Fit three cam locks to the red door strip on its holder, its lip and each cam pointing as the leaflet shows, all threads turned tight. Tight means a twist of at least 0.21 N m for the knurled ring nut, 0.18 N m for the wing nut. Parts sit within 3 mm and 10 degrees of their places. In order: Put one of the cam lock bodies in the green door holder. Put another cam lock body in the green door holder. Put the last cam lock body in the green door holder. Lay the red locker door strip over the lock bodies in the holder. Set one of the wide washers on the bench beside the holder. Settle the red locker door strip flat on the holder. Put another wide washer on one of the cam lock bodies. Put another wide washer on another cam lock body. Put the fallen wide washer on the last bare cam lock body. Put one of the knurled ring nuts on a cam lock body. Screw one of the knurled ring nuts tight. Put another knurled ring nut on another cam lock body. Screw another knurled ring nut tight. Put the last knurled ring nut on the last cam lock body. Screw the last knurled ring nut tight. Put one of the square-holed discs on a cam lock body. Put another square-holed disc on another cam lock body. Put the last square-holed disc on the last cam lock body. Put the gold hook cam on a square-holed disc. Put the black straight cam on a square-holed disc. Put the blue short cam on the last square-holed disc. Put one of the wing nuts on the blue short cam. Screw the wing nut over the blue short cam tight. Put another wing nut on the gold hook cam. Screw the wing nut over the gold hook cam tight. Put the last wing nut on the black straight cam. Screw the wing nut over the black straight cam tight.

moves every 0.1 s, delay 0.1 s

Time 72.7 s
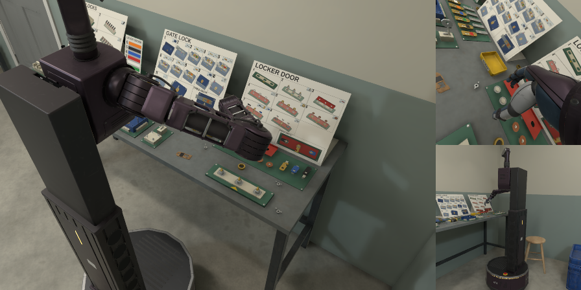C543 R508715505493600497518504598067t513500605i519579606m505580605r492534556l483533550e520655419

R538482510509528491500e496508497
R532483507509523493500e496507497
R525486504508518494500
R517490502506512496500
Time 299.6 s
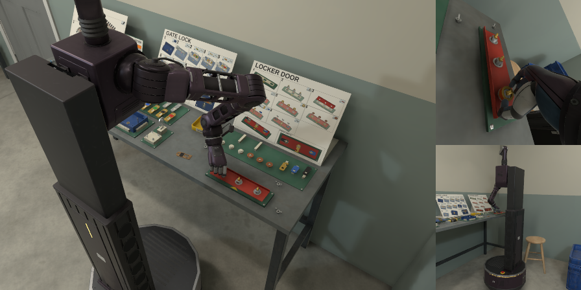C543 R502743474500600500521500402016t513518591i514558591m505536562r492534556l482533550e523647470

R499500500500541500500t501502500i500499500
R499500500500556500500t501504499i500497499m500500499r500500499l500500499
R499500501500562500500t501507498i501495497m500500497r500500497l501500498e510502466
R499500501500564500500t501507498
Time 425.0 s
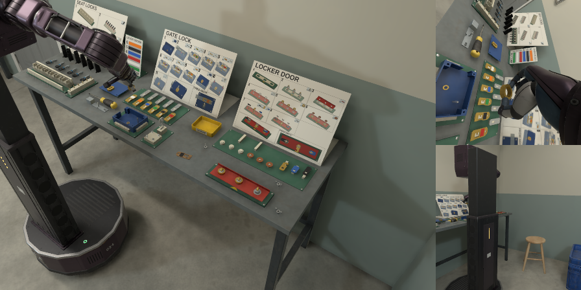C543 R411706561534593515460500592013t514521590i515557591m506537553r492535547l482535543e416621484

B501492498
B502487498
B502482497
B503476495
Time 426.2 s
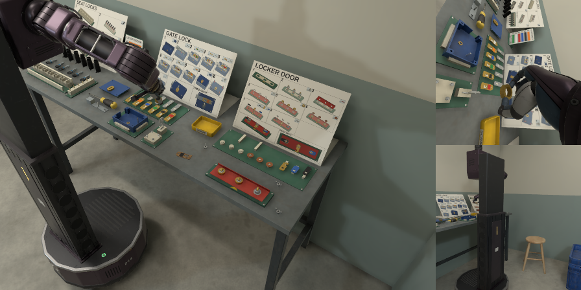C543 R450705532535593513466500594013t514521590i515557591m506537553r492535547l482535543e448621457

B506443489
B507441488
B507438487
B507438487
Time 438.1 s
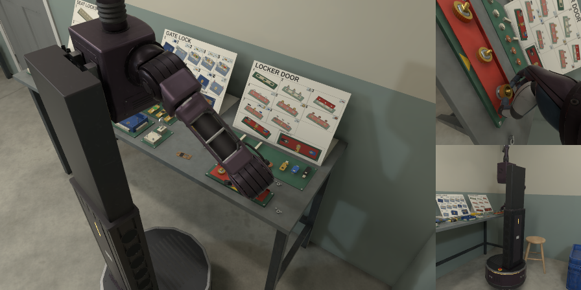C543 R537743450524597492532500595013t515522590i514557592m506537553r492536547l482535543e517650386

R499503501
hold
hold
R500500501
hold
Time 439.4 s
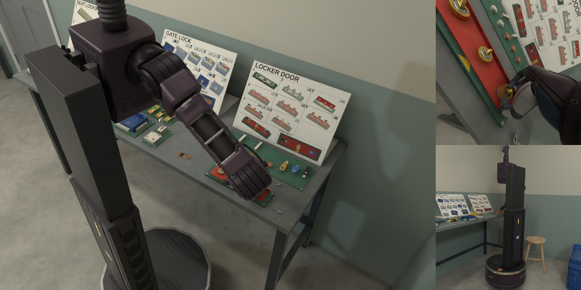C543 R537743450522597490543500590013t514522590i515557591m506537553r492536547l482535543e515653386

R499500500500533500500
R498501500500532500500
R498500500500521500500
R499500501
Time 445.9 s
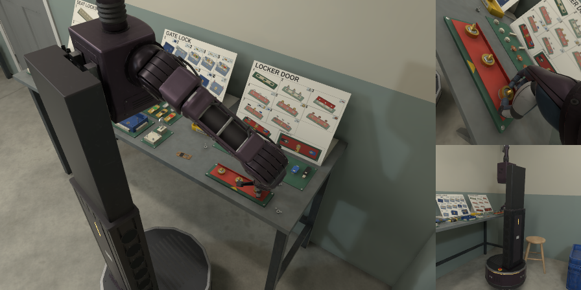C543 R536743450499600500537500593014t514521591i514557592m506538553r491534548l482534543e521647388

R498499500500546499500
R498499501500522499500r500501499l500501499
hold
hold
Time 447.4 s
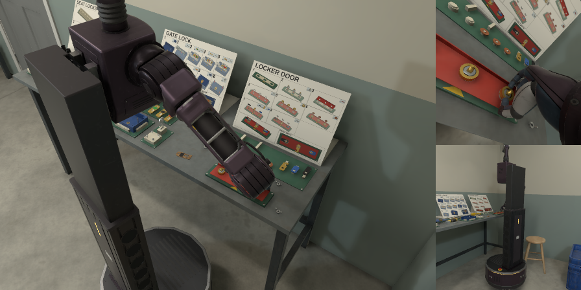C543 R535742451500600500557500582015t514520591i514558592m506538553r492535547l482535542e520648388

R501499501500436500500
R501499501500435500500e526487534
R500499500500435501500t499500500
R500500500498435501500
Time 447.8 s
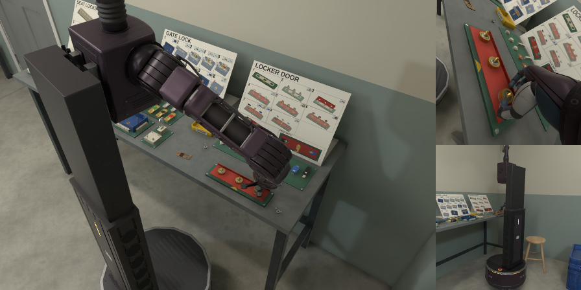C543 R535742452501600501474499596019t515517591i514560592m506538553r492535547l482535542e530642399

R500500501499435500500
R499500501499436500500
R498500500499435500500
R498499500499436500500
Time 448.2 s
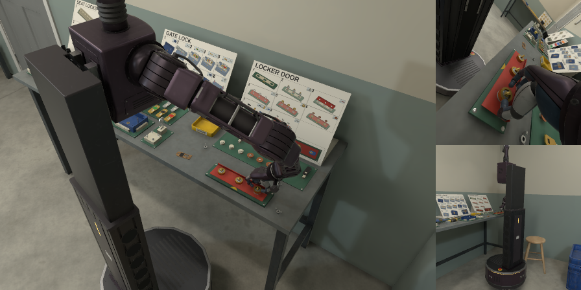C543 R535742451500600501408500540018t514518591i514560592m506538553r492535547l482535542e534645417

R499499501499436499500
R499499500499435499500
R499500500499435499500e501495539
R499500500499435500500m500499504r500499502l500499503
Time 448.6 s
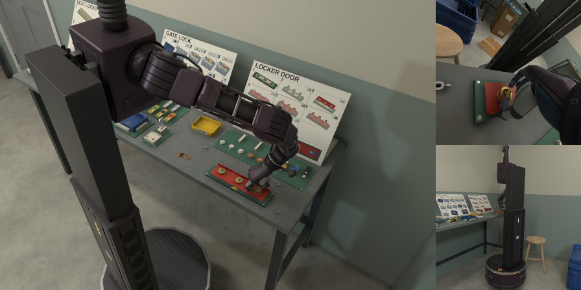C543 R534742451500600501411500455018t513518591i514560592m506538553r492535547l482535542e535645432

R499500500499436499500m500499506r500499505
R499501500499438499500m500499506l501498505
R499502500500445500500m500500505l500499502
R498501500500465500500r500501503l500500501
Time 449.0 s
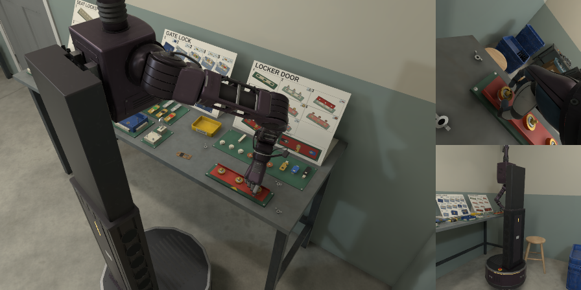C543 R534742451500600500476500403018t513518591i514560592m506536559r492533551l482533547e535642441

R498500501500485500500m500500502r500501503l500500501
hold
Rr500500502
Rl500500501
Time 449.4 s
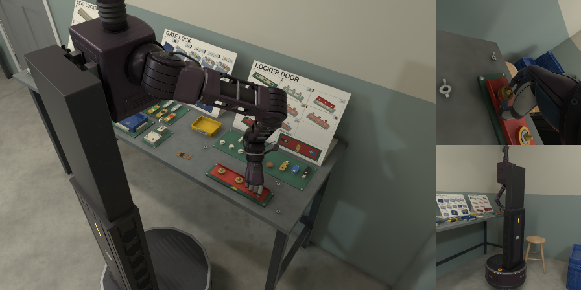C543 R534743451500600500498500400018t513518591i514560592m506536562r492534555l482533548e535642443

Rl500500501
Rl500500501
R499500499l500500501
hold
R499500499
Rl501500501
hold
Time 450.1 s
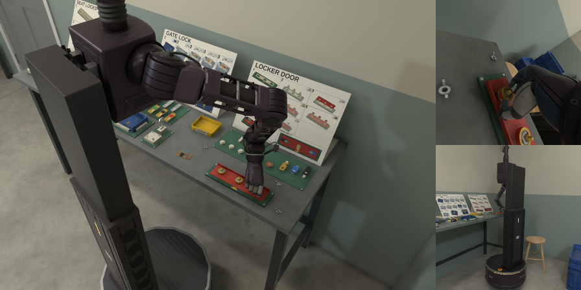C543 R534743450500600500497500400018t513518591i514560592m506536562r492534555l482533550e535642442

hold
R499500500500505499500t501505500i500495500
R499500500500513499500
R499500500500532500500t501503500i501495500
R499500501500550500500t500500499i500499499
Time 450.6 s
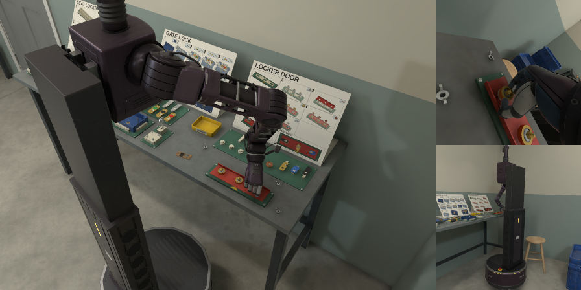C543 R534743450500600500477500403014t514520591i514557592m506536562r492534555l482533550e535643441

R499500501500560500500t501503499i501496498m500500499r500500499l500500499
R500499501500563500500t501506498i501494497m500500497r500500497l500500498
R500499501500564500500t501507498i501494497
R500499501501564500500t502508498i501493498m500500497l500500498
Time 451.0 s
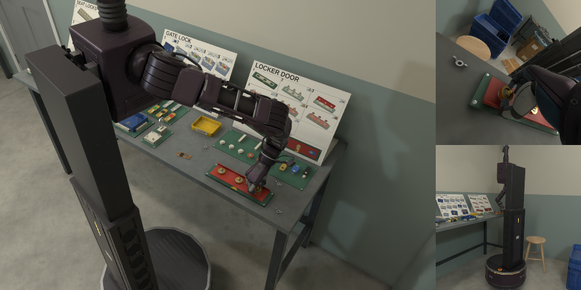C543 R534743451500600499412500453013t513520590i515556591m506536559r492534553l482533548e534646432

R500499500501563500500m500500497r500500498l501500498
R500499500500563500500r500500498
R499500500500564500500i501493497m500500497r500500498l500500498
R499500499501564500500
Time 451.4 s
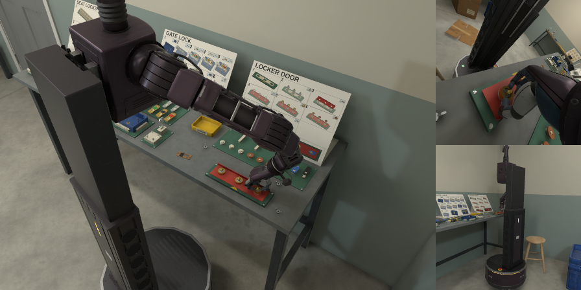C543 R535743451500600499407500537013t514521591i515556592m506536556r492534551l483533546e533646416

R499500499501563500500m500500498r500500498l500500498
R499499499501563500500
R499499499500564500500m500501498r500500498l500501498
R498499500500564500500
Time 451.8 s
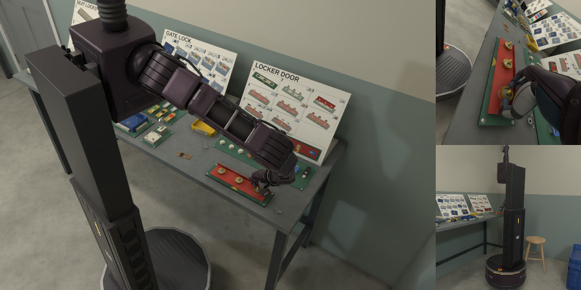C543 R536743451500600500468500595013t514521591i515557592m506537554r492534549l482533544e529644398

R498499500500564500500
R497499500500563500500r500501499l500501499
R497499500500563500500
R497500500500559499500
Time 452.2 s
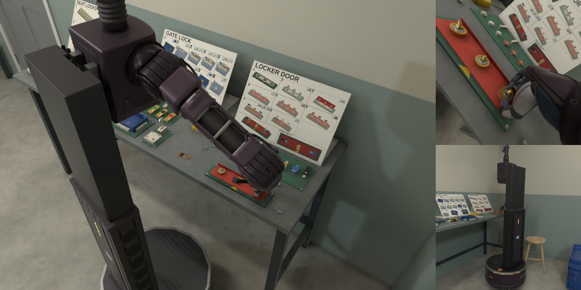C543 R536743450499600500552501585014t514521591i515557592m506537553r492535548l482535543e520648388

R498500500501540499500
R498499501501517499500r499501499
hold
hold
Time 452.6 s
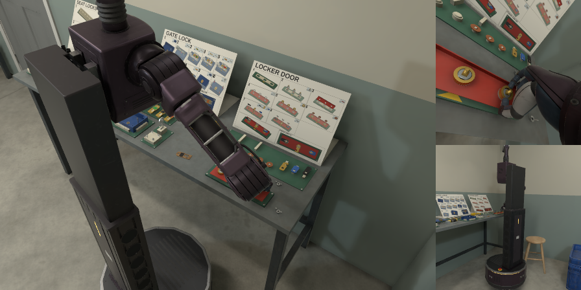C543 R535743450500600500578500562013t514521591i515557592m506537553r491535547l482535543e515653386

R498498501500495500500t501505498i501494497
R498497502500487500500t500502499i500498499
R499497502500468500500t500499500i500501500
R499498502500450500500t500496500i500503500
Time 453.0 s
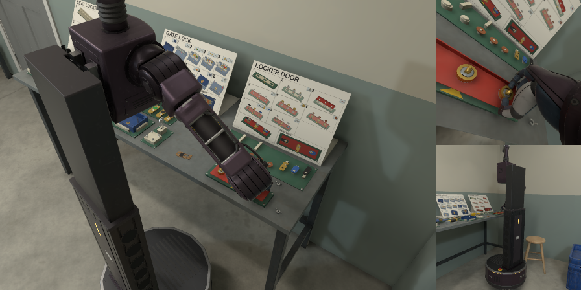C543 R535743450499600500564500577014t514521591i514558592m506537553r491536547l482535543e517650386

R499499502500439499500
R500499502500436500500t500498500
R501499501500435500500m500499503r500500501l500500501e529485537
R501499500499436500500t500501500m500499506r500499505l501498505
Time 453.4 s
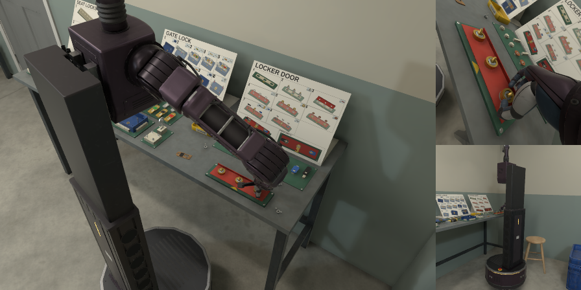C543 R535742451500600501484499599018t514518591i514560592m506537553r491536547l482535543e529642396

R499500499499436500500
R499499500499435500500m500500505r500499503l500499502
R499499500499435500500r500500502l500500501
R499499501498435500500m500500503l500500501
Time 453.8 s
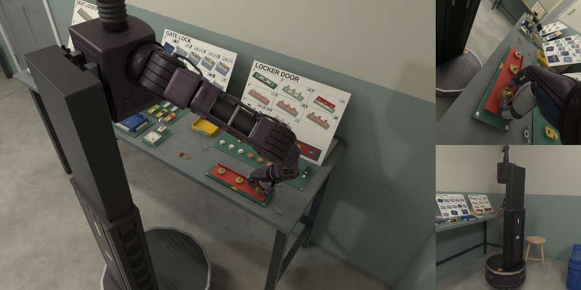C543 R535742451500600501414500550017t514518591i514560592m506536560r491534552l482533547e534644412

R499499501499435500500r500500502l501499502
R499500501499435499500l501499502
R498500500499436499500r500500502
R498499500499435499500l500500501
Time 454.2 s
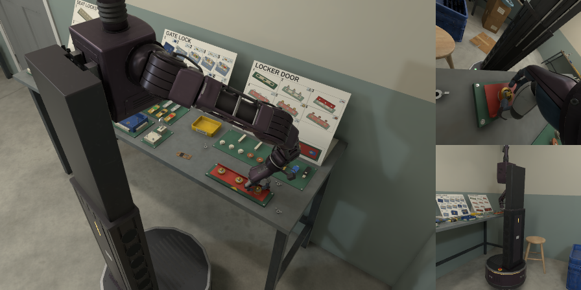C543 R534742451500600501411500455017t514518591i514560592m506536562r491534554l482532549e535645429

R499499500499436500500e501493534
R499500501499436500500
R499501500499438499500r500499501e499494521
R499502500500445499500
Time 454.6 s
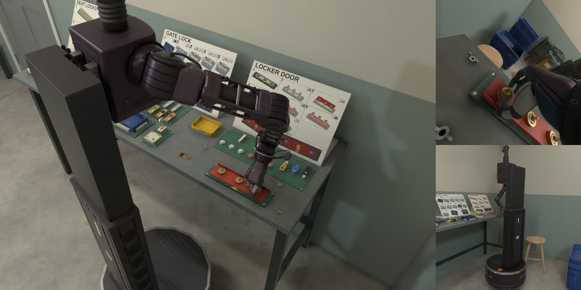C543 R534742450500600500466500406017t514518591i514560592m506536562r491534555l482532550e535642440

R499502501500465500500
R498501501500485500500
hold
Rt499500500
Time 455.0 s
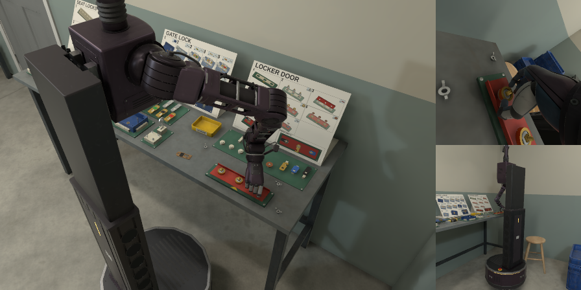C543 R534743450500600500497500400017t514518591i514560592m506536562r491533556l482532550e535642442

hold
R499500500500503500500i500494500
R499500500500508500500
R499500500500522500500i500494500
R499500501500541500500t500502500i500499499
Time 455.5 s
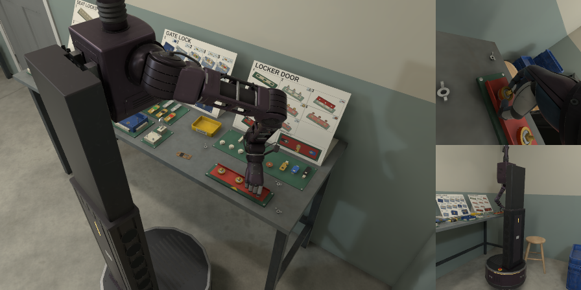C543 R534743450500600500490500401016t513518591i514556592m506536562r491533556l482532550e535643441

R499500502500556500500t501505499i501497498m500500499r500501499l500501499
R499499502500562500500t501508498i501495497m500500497r500500497l501500498
R500499501500563500500i501493497l501500498
R500499501500563500500t502507498i501492497m500500497r500500498l501500498
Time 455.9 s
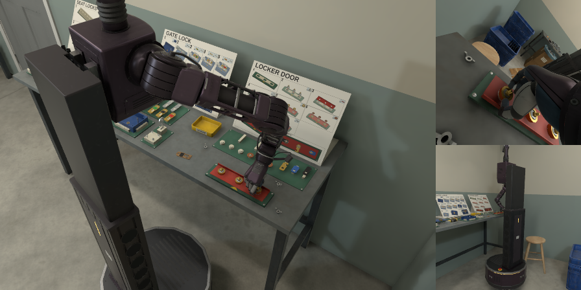C543 R534743451500600499424499435013t513520590i515556592m506536560r492534554l482533548e534646433

R500500501501563499500t502507498m500500497r500500498l501500498
R500500500500563499500r500500498l500500498
R500500500500563500500m500500497r500500498l500500498
R500500499501563500500
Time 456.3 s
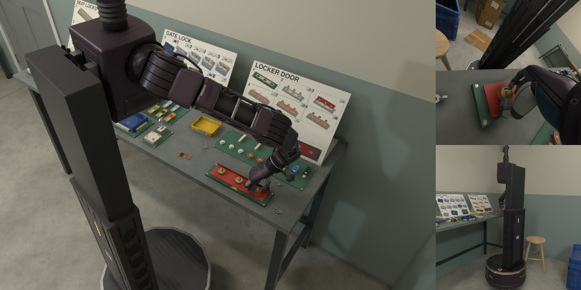C543 R535743451500600499401500516013t514521591i514556592m506536557r492533551l483533546e533647418

R499500499501563500500m500500497r500500498l500501498
R499500499500563500500
R499499499500563500500
R498499500501563500500m500501499r500501498l500501499
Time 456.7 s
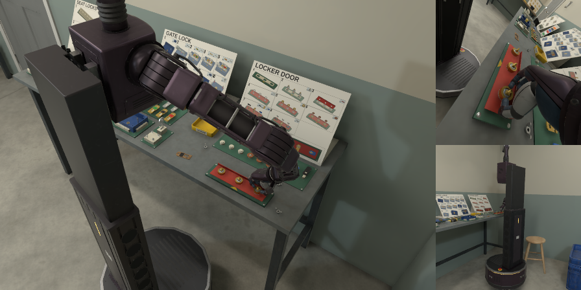C543 R535743451500600499449500586013t514521591i514556592m506536554r492533549l482534544e530644400

R498500500501564500500
R498500500500564500500
R498499500500563500500
R498499500500563499500
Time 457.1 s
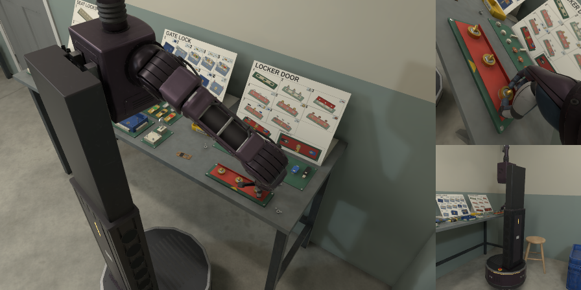C543 R536743451499600500533500594014t514521591i514556592m506537553r492534548l482534543e521647388

R497499500500551499500e479521493
R497499500500527499500
R498500501r500501499l500501500
R498500501500501500500
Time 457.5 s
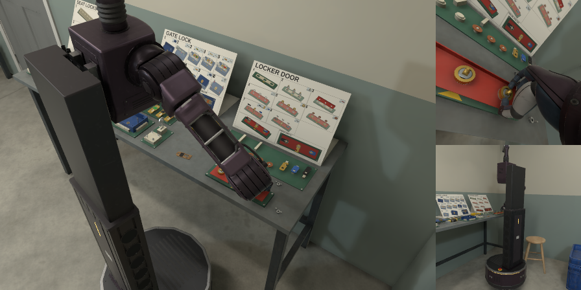C543 R536743450500600500578500562013t514521591i514557592m506537553r492534548l482534543e516652387

Rt500504498i501494497
Rt500502499i501496498m500500501r500501500
R498499501500499500500r500500501
R498498501500495500500t500501500i500498500
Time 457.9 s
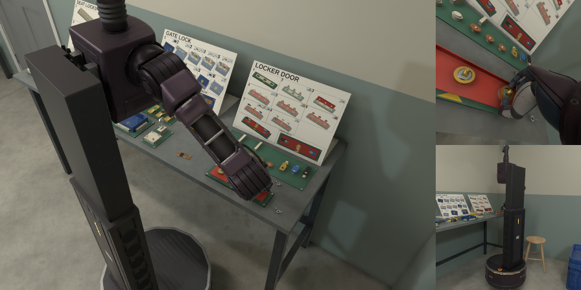C543 R535743450499600500578500562014t514521591i514557592m506537553r492536547l482535543e516652387

R499498502500487500500t500499500i499500500m500500499r500499500
R499498502500468499500t500496501i500503500m500500499r500500499
R499498502500449499500t500496500
R500498501500439500500
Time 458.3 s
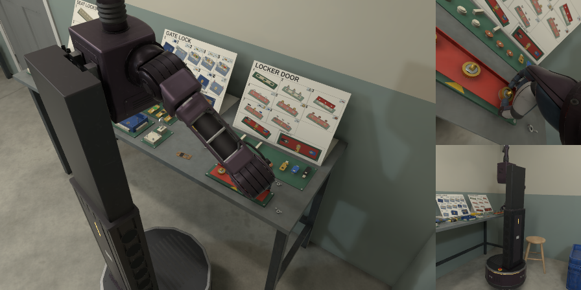C543 R535743451500600500548500588018t514518591i514560592m506537553r492535547l482535543e520648387

R501498502501437501500t500500499m500500502r500500501l500499501
R501498502500436501500t500501500m500500505r500499503l500499503e527486535
R500499501500435500500i499500499m500498506r500499506l501498504
R499500499498435500500m500499506l500499503
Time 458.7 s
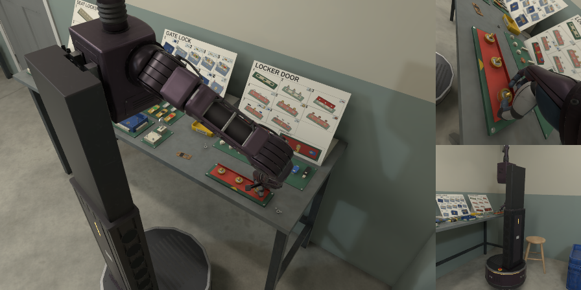C543 R535742451500600501464499593018t514518591i514560592m506537557r492534550l482534546e530643399

R499499500499435500500m500500504l500500502
R499499500499435500500r500500502l500500501e510505550
R499500500499435500500m500500502r500500502l501499503
R499499501499435500500
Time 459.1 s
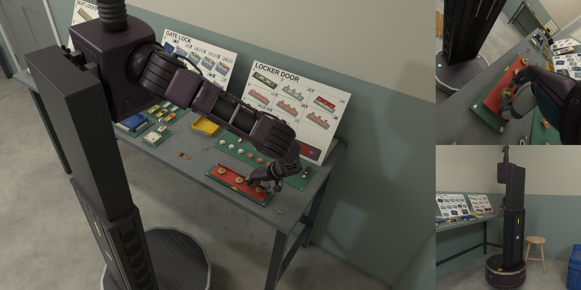C543 R535742451500600501405500530018t514518591i514560591m506536561r492534554l482533548e534645417

R499499501499436500500l500500501
R499499501499435499500r500500501l500500501
R499499500499435499500
R499499501499435499500
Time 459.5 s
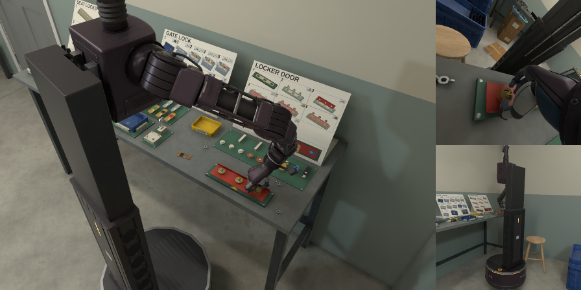C543 R534742450500600500416500445017t514518591i514560591m506536562r492534555l482533550e535645432

R499500501500436500500
R499501500500439500500
R499502500500445500500
R499501501500465499500
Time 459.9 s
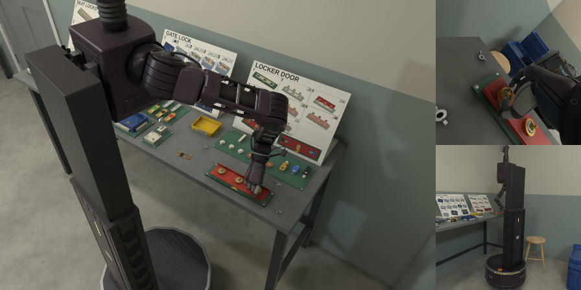C543 R534743450500600500484500401017t514518591i514560591m506536562r492534556l482533550e535642441

hold
hold
R498500500500500500500
hold
R498500501500502500500t501505500i501495500
